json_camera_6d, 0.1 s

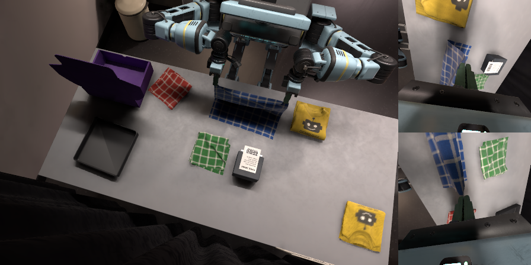R 74 -227 1259, -6 63 78, -27 74 -62, 1. L 379 -142 1217, -6 62 78, -28 74 -61, 1. Base. Camera 2142, -4 -30 -95
{"right": {"position": [0.074, -0.227, 1.259], "rotation": [0.960, 0.251, -0.127, -0.275, 0.737, -0.618], "gripper": 0.001}, "left": {"position": [0.379, -0.142, 1.217], "rotation": [0.959, 0.256, -0.124, -0.277, 0.743, -0.610], "gripper": 0.001}, "base": [0.000, 0.000, 0.000]}

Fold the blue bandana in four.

{"right": {"position": [0.082, -0.247, 1.271], "rotation": [0.954, 0.269, -0.131, -0.296, 0.790, -0.537], "gripper": 0.000}, "left": {"position": [0.391, -0.155, 1.227], "rotation": [0.953, 0.273, -0.128, -0.299, 0.793, -0.531], "gripper": 0.001}, "base": [0.000, 0.000, 0.000]}
